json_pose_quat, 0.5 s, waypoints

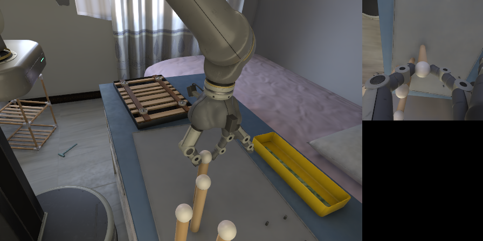R 592 -315 986, 0 0 -100, 97 23 0, 26, tips 0 -26 175, 30 117 164, 0 23 178, -30 117 164. Base. Camera 406 -676 1366, 25 78 -57, 96 -25 7
{"arm": {"position": [0.592, -0.315, 0.986], "rotation": [0.001, -0.622, -0.783, 0.001], "gripper": 0.026, "thumb": [0.000, -0.026, 0.175], "index": [0.030, 0.117, 0.164], "middle": [0.000, 0.023, 0.178], "ring": [-0.030, 0.117, 0.164]}, "base": [0.000, 0.000, 0.000]}

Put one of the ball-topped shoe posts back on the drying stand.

{"arm": {"position": [0.592, -0.306, 1.012], "gripper": 0.011, "thumb": [0.000, -0.014, 0.171], "index": [0.030, 0.104, 0.172], "middle": [0.000, 0.001, 0.170], "ring": [-0.030, 0.102, 0.173]}}
